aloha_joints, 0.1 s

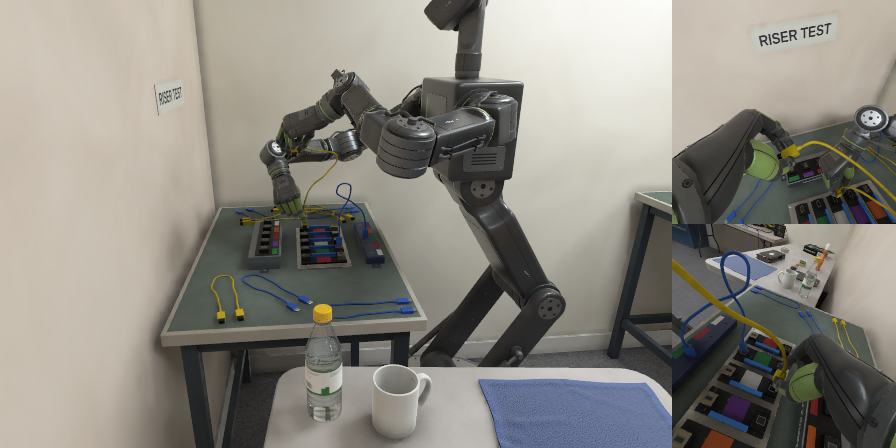R joints 55 26 -55 72 97 -86 -47, 459 -84 97, -36 2 -93, 2 100 2, 1, tips 15 35 124, 17 57 125, 7 45 62, -10 42 56, -22 42 51. L joints 85 42 -71 125 -128 74 -85, 479 36 331, 15 -49 -86, -99 -6 -14, 12, tips 15 -32 124, 24 -60 125, 6 -60 125, -11 -43 56, -22 -42 51. Torso joints 456. Base. Camera 500 1186 553, -10 -93 -35, -99 11 -1
[1.485, 0.731, -1.242, 2.177, -2.236, 1.291, -1.483, 0.13, 0.015, -0.032, 0.124, 0.024, -0.060, 0.125, 0.006, -0.060, 0.125, -0.011, -0.043, 0.056, -0.022, -0.042, 0.051, 0.967, 0.462, -0.966, 1.258, 1.698, -1.509, -0.818, 0.01, 0.015, 0.035, 0.124, 0.017, 0.057, 0.125, 0.007, 0.045, 0.062, -0.010, 0.042, 0.056, -0.022, 0.042, 0.051, 0.456, 0.000, 0.000, 0.000]

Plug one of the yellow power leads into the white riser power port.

[1.392, 0.669, -1.292, 2.104, -2.341, 1.228, -1.446, 0.00, 0.016, -0.044, 0.120, 0.023, -0.054, 0.123, 0.005, -0.053, 0.122, -0.011, -0.043, 0.055, -0.021, -0.041, 0.052, 0.950, 0.453, -0.971, 1.229, 1.684, -1.494, -0.852, 0.00, 0.017, 0.046, 0.121, 0.018, 0.047, 0.121, 0.007, 0.045, 0.062, -0.011, 0.043, 0.056, -0.022, 0.042, 0.051, 0.456, 0.000, 0.000, 0.000]
